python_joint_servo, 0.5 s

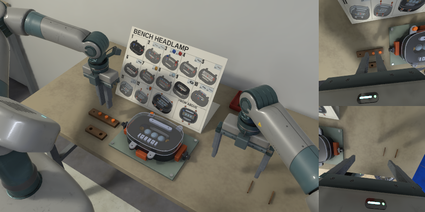R joints 107 52 -88 113 -74 100 -124, 528 -278 117, 0 1 -100, 11 -99 -1, 128. L joints 127 49 -117 125 111 -79 74, 479 247 85, 1 -1 -100, 11 -99 1, 23. Torso joints 559. Camera -15 -396 840, 57 44 -70, 63 -78 2
right.servo_j([1.872, 0.912, -1.540, 1.979, -1.290, 1.737, -2.159])
right.gripper.move(0.128)
left.servo_j([2.220, 0.864, -2.038, 2.177, 1.929, -1.374, 1.292])
left.gripper.move(0.023)
torso.move(0.559)

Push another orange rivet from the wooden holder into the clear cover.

right.servo_j([1.873, 0.911, -1.540, 1.978, -1.291, 1.737, -2.159])
left.servo_j([2.146, 0.946, -2.088, 2.254, 1.802, -1.337, 1.305])
